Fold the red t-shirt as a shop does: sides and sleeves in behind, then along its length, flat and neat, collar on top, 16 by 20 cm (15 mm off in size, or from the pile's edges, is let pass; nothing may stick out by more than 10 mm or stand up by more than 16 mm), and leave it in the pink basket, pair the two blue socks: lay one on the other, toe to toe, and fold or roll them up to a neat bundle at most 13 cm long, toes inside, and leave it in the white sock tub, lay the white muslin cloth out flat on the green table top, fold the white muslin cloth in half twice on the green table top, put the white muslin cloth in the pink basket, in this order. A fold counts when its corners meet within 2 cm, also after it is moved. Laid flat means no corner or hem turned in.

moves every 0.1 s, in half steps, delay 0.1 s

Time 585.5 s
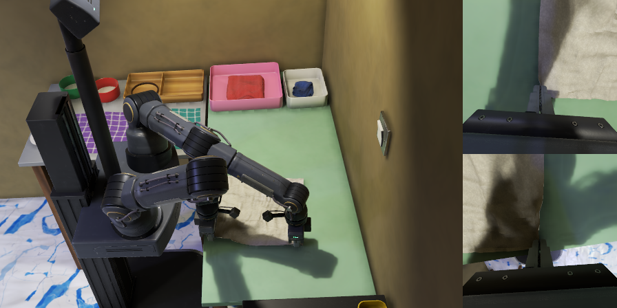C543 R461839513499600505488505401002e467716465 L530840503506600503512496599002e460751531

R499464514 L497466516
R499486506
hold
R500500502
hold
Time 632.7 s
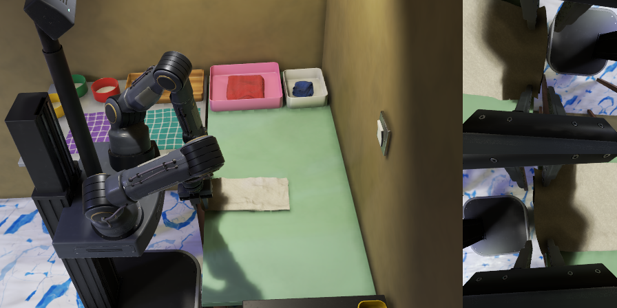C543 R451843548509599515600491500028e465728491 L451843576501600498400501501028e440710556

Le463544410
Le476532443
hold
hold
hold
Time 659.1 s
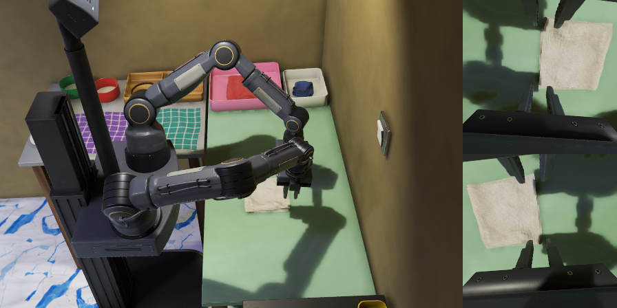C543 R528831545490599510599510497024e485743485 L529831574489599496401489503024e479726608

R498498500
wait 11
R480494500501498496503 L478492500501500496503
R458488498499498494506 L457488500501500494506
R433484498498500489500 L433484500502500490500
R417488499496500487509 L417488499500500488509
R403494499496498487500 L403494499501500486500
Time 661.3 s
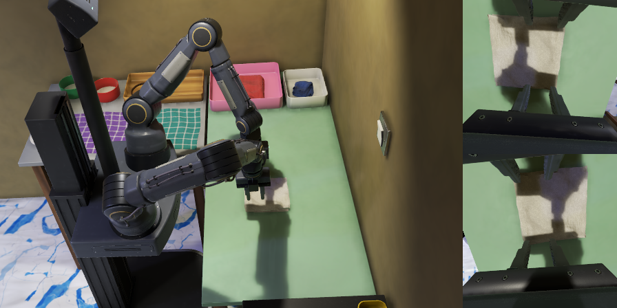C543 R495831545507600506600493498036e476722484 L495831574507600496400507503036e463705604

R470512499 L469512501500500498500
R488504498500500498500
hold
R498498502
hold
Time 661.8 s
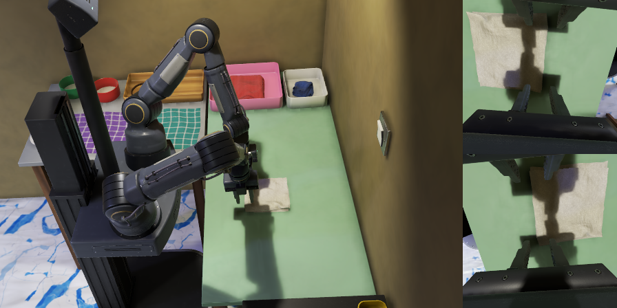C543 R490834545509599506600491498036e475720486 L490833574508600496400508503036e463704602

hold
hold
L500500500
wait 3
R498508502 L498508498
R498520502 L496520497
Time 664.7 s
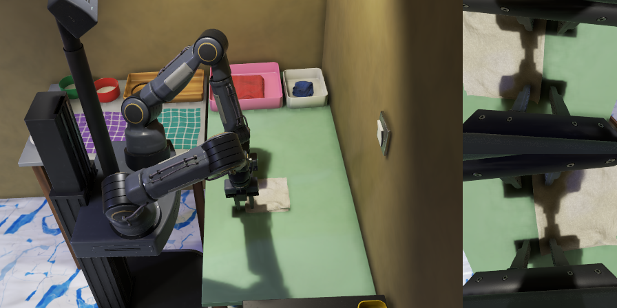C543 R490843546508600504600492497036e479726491 L490843573508600497400508503036e469710594

R498502500502500498500
R500502500502500498495 L500502500500500498495
R502502500 L502502498
R504502501501500496491 L504502499499500496490
R506502499 L506502499
R508502499501500494485 L510502500499500494487
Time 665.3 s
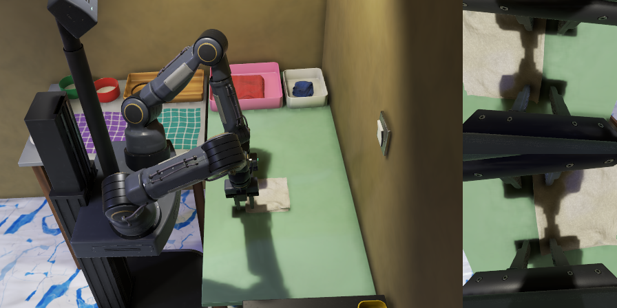C543 R490843546509599505600491497033e479726491 L491843573509600496400509503027e469710593

R508502499501500494500 L506500499499500494500
R508500499501500494495 L506500499499500494495
R510502500499500494500 L506502501499500494500
R508500499499500492495 L506502501499500494493
R506500501499500492500 L506502501499500492500
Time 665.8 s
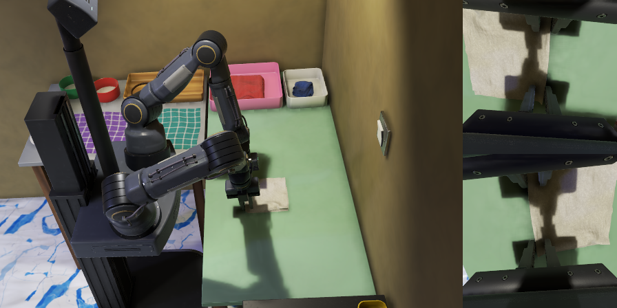C543 R492843546513599505599488497013e478725493 L492843573513599496401513503012e468709589

R506502501499500492495 L506500499501500494497
R506502501501500494500 L508500499501500494500
R504500501501500496495 L504500501
hold
L500502500500500498495
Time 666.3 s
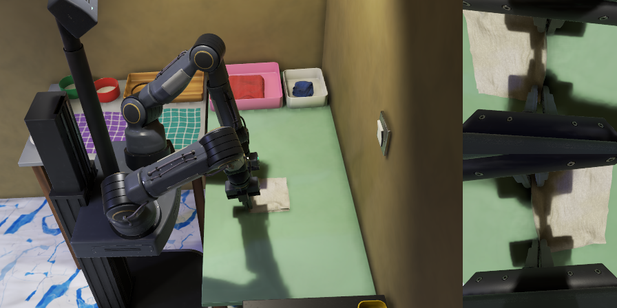C543 R493843546517598505598483497003e478724494 L494843573517598496402517503008e467709584

R498502500
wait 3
R498504500
L498502500
hold
R498502500
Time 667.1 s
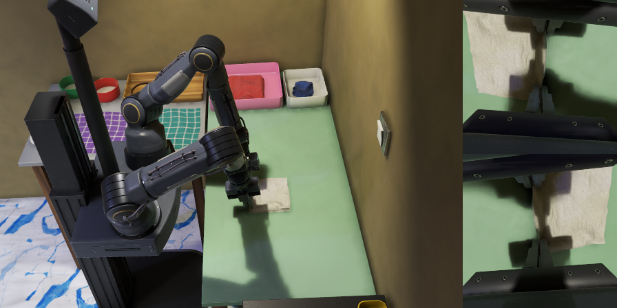C543 R493843546518598505598483497003e478724495 L494843573518598497402518503004e467709582

hold
L498504500
hold
R498504500 L498502500
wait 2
R500488500502498502500 L500486500499500504500
R504468499503498505500 L504468501499500508500
R510446500503500505500 L510446502
R514430501501500504500 L514432501499500504500
R518422499 L519422497
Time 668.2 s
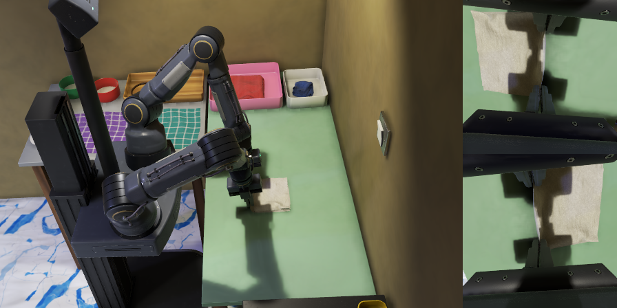C543 R495835546515599507599485497003e475720488 L496835573515599496401515502004e463704599

R523416498 L523416498
R521412498499500496500 L520410500498500498500
R514412499499500492500e466464476 L514412501499500492500
R510410500500500488500 L510410500500500488500
R506412499501500486500 L506412499501500486500
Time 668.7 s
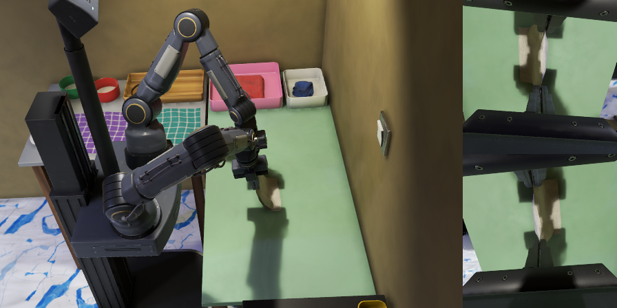C543 R500813546518598507598482498003e466710481 L501813573518598496402518502004e449696610

R502416500499500484500 L502416498499500484500
R498422500499500482500 L498424500499500482500
R496436499499500482500 L496438501499500482500
R496452499499500486500 L496452499501500486500
R496476499499500492500 L498476500
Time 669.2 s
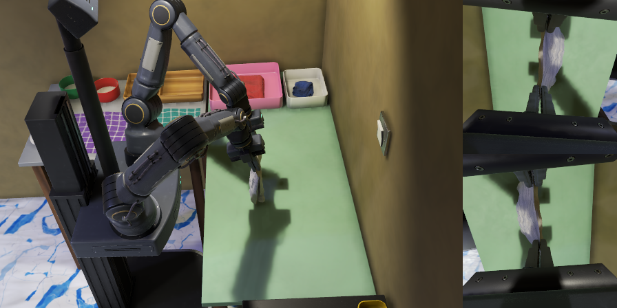C543 R500794545532594506595468498003e454700479 L501794573532595495405532502004e434689614

hold
L498500500
hold
hold
hold
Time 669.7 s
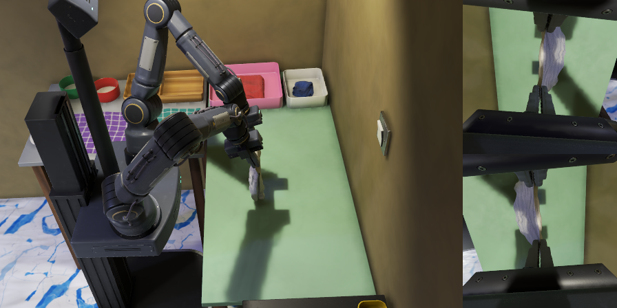C543 R500792546534594506594466498003e453699479 L501792573533594495406533502004e433689614

hold
R498500498
hold
hold
hold
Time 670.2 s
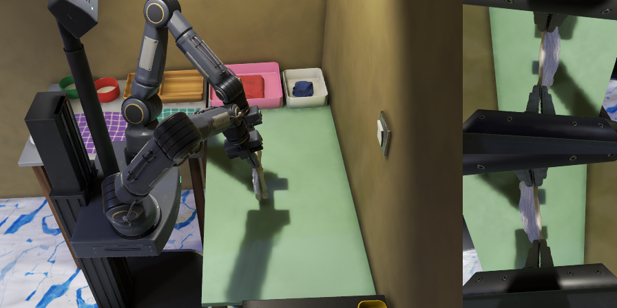C543 R500792545534594506594466498003e453699479 L501792573533594495406533502004e433689614

hold
hold
hold
L498498500500500498500
hold
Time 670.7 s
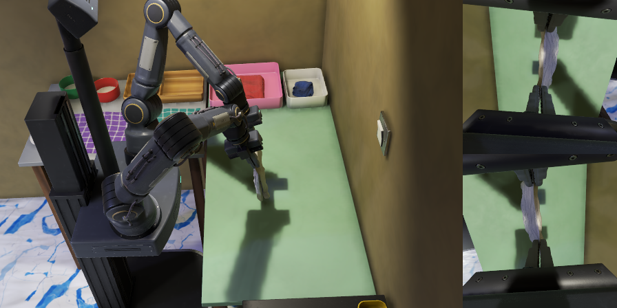C543 R500792545534594506594466498003e453699479 L501792573533594495406533502004e433689614

hold
hold
hold
hold
hold
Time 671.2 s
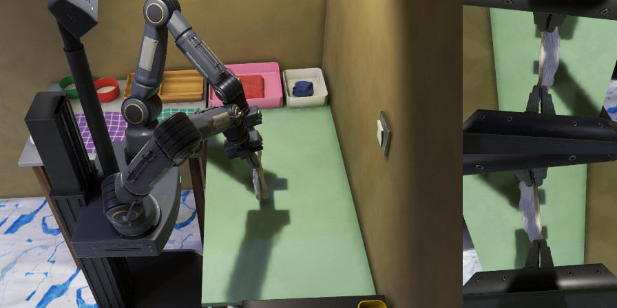C543 R500792545534594506594466498003e453699479 L501792573534594495406534502004e433689614

B500500502
B500500508
B501499517
B502499529
B502499540
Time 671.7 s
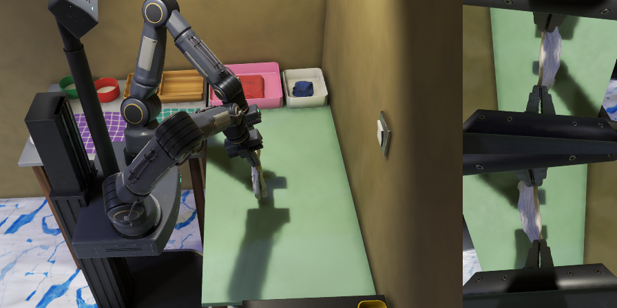C543 R500792549534594508594466501003e457699481 L500792576534594496406534499004e430689616

B502499549
B502498558
B503498565
B504498574
B504498577
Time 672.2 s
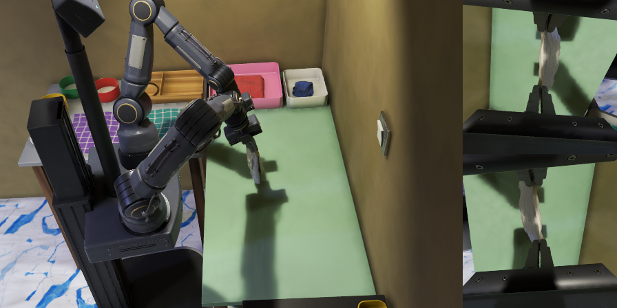C543 R499792570532594514592466520003e470699496 L493792597534594503408534481004e415689622

B504498582
B504498583
B504498583
B504498583
B504498580
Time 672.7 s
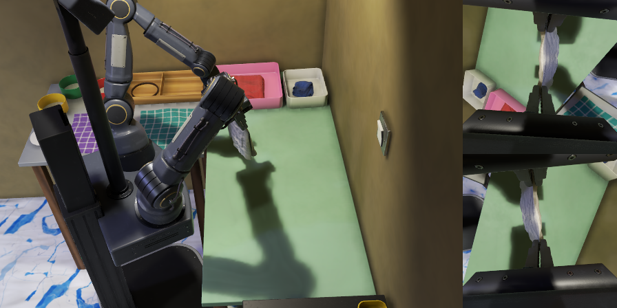C543 R489792600526594523582466546003e483699521 L475792624532594513418534454004e393689625

B503498576
B503498572
B503498567
B503498558
B502499548
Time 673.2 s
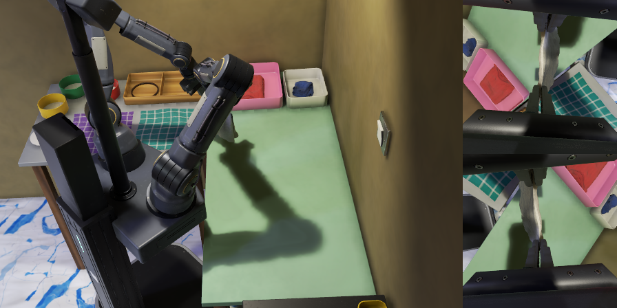C543 R473792622520594529567466565003e487699544 L454792642527594521432534435004e375689622

B502499538
B501499528
B501499518
L499498498 B501500509
B504499511
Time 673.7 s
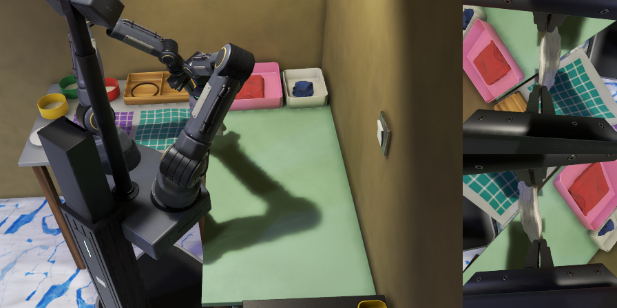C543 R465792630516594531560466572003e488699552 L443792648525594524440534428004e369689620

B508496524
B514492542
B519490557
B523489566
B525489571
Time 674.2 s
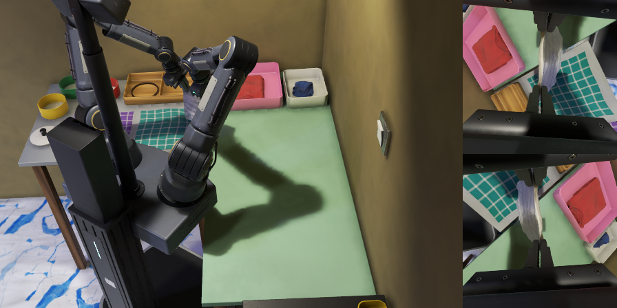C543 R459792642512594533550466580003e493699570 L436792657521594527450534420004e365689619

B524489569
B522490565
B518491554
B514494540
B508496524
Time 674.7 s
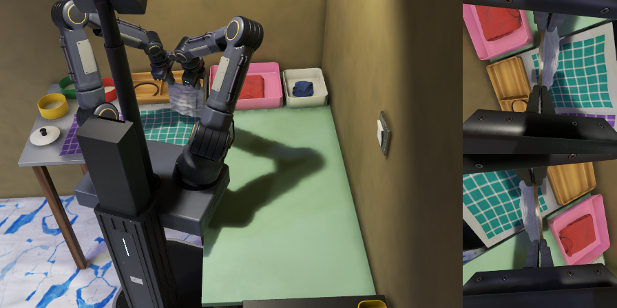C543 R446792659504594535530466589003e495699595 L420792668515594531469534411004e359689616

hold
hold
hold
hold
R500500500
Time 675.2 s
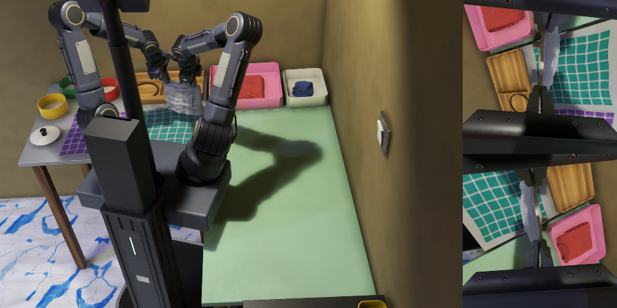C543 R444792661503594535528466590003e495699597 L418792669514594531471534410004e359689615

hold
hold
hold
hold
hold
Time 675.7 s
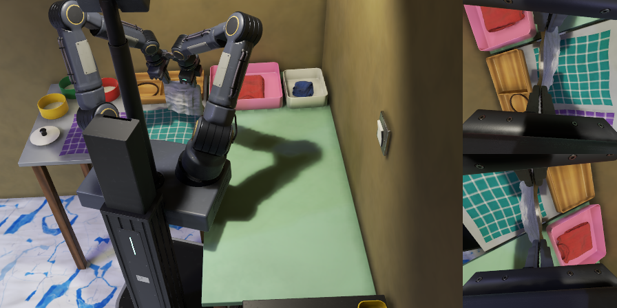C543 R444792661503594535528466590003e495699597 L418792670514594531471534410004e359689615

hold
hold
hold
hold
hold
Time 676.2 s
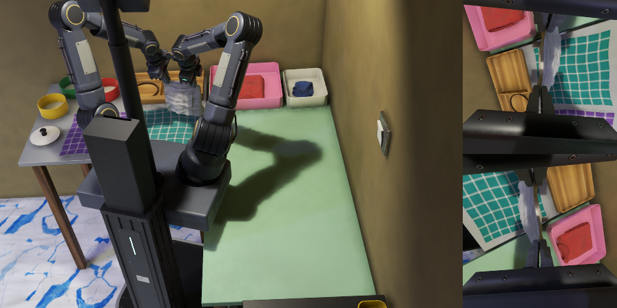C543 R444792661503594535528466590003e495699597 L418792670514594531471534410004e359689615

hold
hold
hold
hold
hold
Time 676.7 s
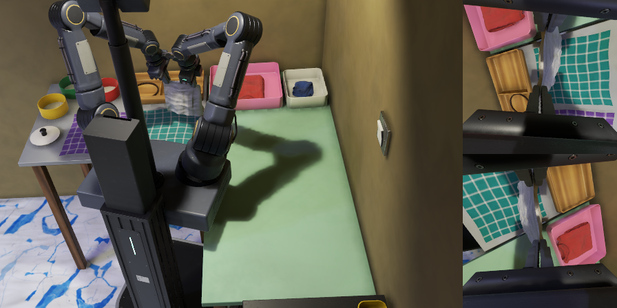C543 R444792661503594535528466590003e495699597 L418792670514594531471534410004e359689615

hold
hold
R511496507502498500500 L509496505502498500500
R522494516 L521494512
R535490527504496500500 L534490521504496500500
R542488532504494498500 L541488528504494500500
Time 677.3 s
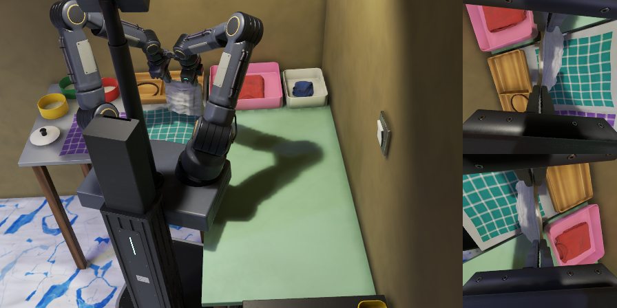C543 R447792663503593536527465590003e497700596 L421791671514594532472535410004e362689617

R548486537506494497500 L546488533506492497500
R551488543506494497500 L550488537506492497500
R553488545506492499500 L552488539506492499500
R551490545506492499500 L550488539506494499500
R551490545506492499500 L550490539508494499500
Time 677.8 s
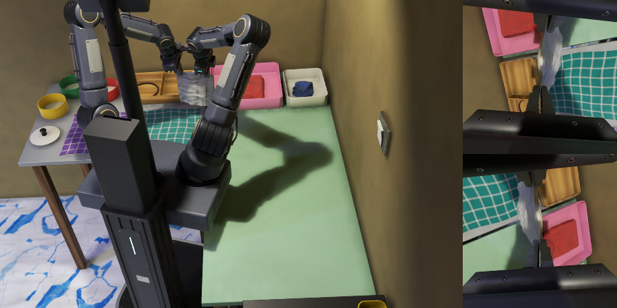C543 R460789674502592540521461589003e503702595 L433789681512592537479539410004e372692624

R551492545506494497500 L550492537508492497500
R551492545506494497500 L550494537506492497500
R551494547506492497500 L548494539506492497500
R549496547506492499500 L547496541506492499500
R547496547506494499500 L546496539506492499500
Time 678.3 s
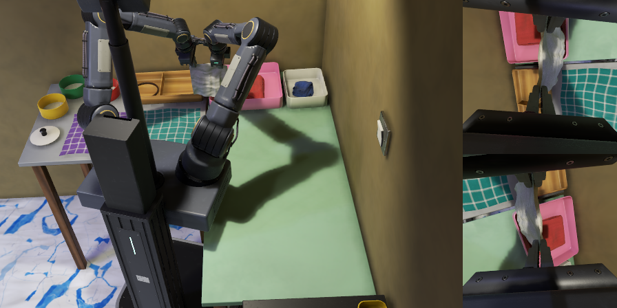C543 R473787687500590544515456589003e509706597 L446787692511590542485544411004e384696629

R549498547506494499500e526532517 L550498539506492499500
R551498549506492497500e528536517 L551498541506492499500
R551500547506492499500 L551500541506492497500
R551500549506492499500 L551500541506492497500
R551500549506492499500 L551502541506492499500
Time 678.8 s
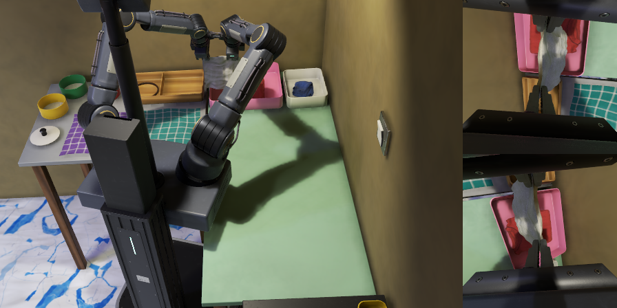C543 R487787700498588548509452587003e515715601 L459787703508588547492548412004e397704635

R549502549504492498500 L549502541506492499500
R545504550504492500500 L545504542506492499500
R544504552506492499500 L543504544506492499500
R542506552506492499500 L541506544504492500500
R535506551506492499500 L537506544506492499500
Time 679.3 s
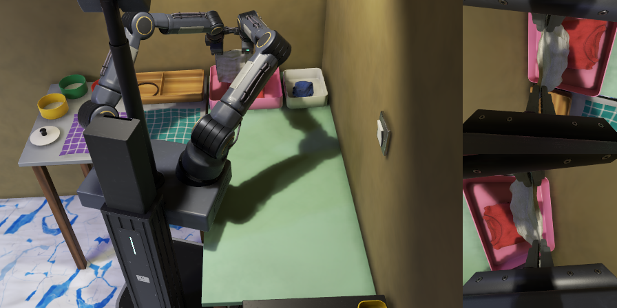C543 R499789713494586551503449586003e518726608 L472789714504586551498551414004e410716640

R529512551506494499500 L529512547506494499500
R523516550508496499500 L523518548508498499500
R516524553508498499500 L517526548
R511530547506500499500 L511530547508500499500
R506530540506500497500 L506530540
